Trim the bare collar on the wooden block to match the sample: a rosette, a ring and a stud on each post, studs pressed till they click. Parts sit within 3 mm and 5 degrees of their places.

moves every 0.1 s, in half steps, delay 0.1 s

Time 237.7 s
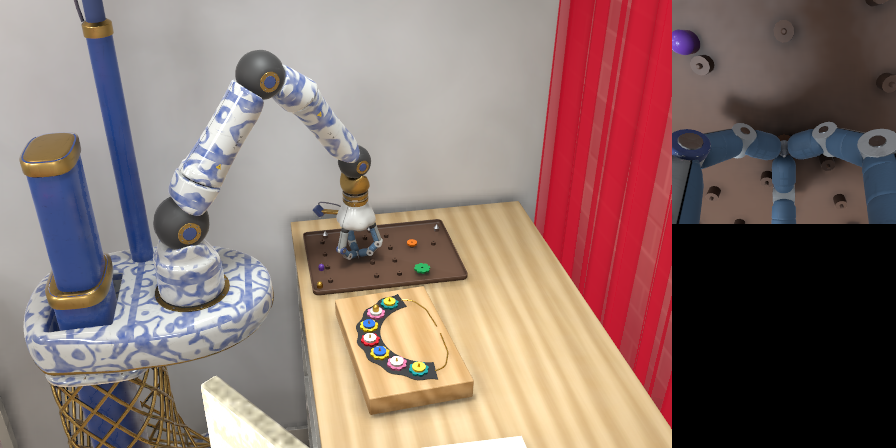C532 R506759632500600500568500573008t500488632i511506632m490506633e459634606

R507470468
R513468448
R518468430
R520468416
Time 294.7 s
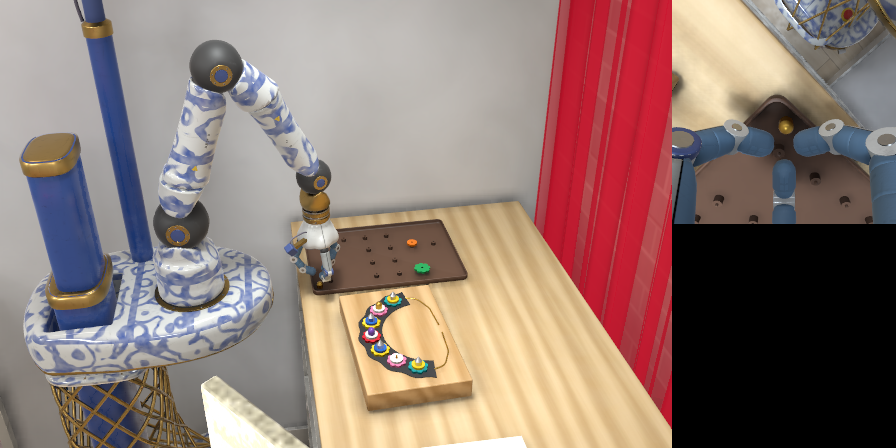C532 R484754605500600500463500593018t500483632i515508633m485509632e443623587

R500508500t500505500i496498500m504497500
R498514501i495498500
R498514501t500504500i496497500m504497500
R498510501t500504500i496497500m504498500
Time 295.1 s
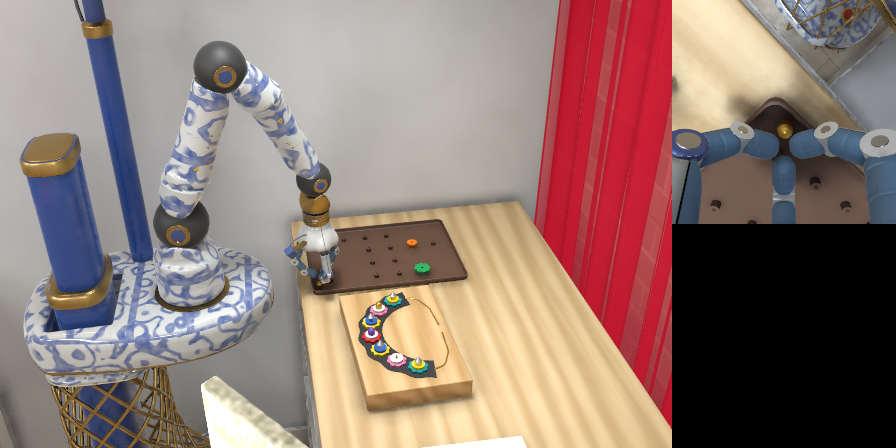C532 R483756605500600500463500593010t500487632i511507633m489506633e444623587

R498512501t500504500i496497500m505498500
R500518500t500504501i495498500m505498500
R500514500t500504501i495498500m505497500
R500506500t500505500
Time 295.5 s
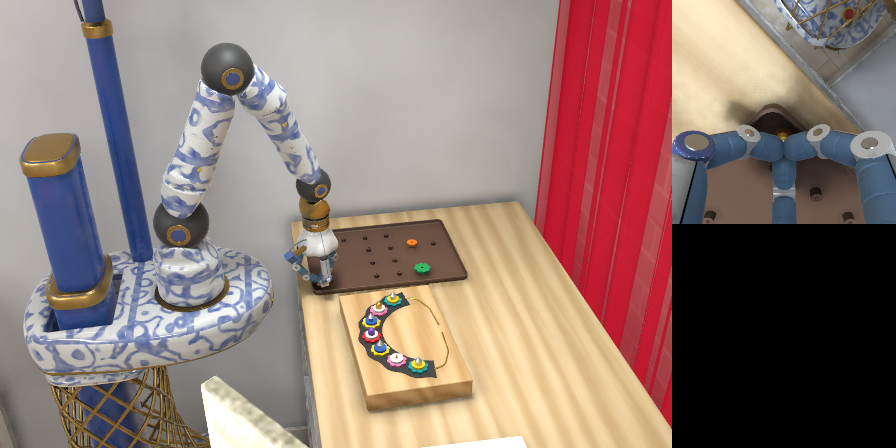C532 R483759605500600500463500593000t500492633i507504633m493504634e448625588

R500504500t500502498i496498497m504498497
Rt500505496i492496494m507496494
Rt500507495i490494492m509494492
hold
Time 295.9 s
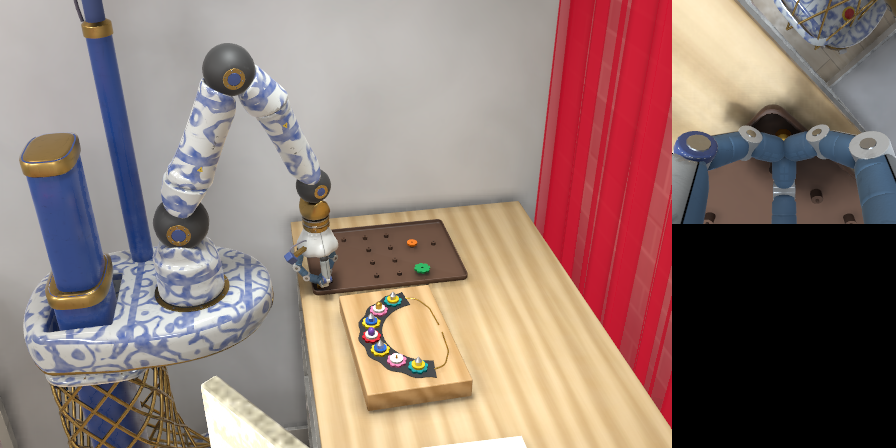C532 R483759605500600500463500593000t500493632i506504633m494504633e448625588

R501502502i491495494m509495494
R504502509
R509500520
R513500529
R514502535
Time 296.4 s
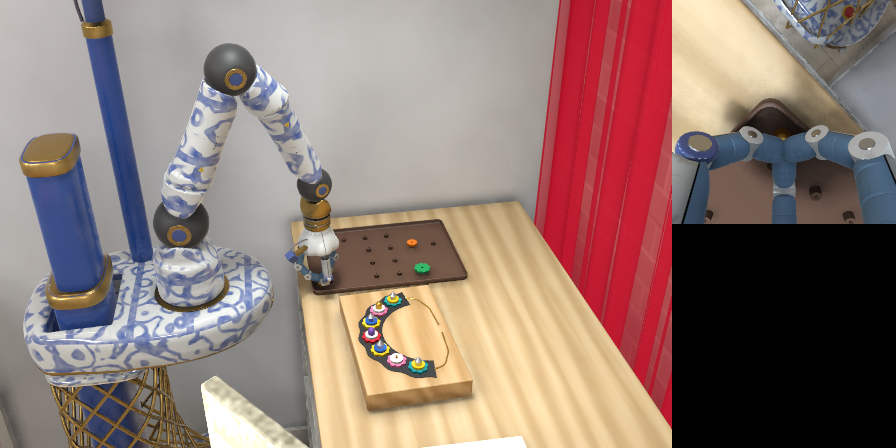C532 R485759608500600500463500593000t500494632i506503633m494504633e450626590

R515500537
R515500537
R513502532
R510500526
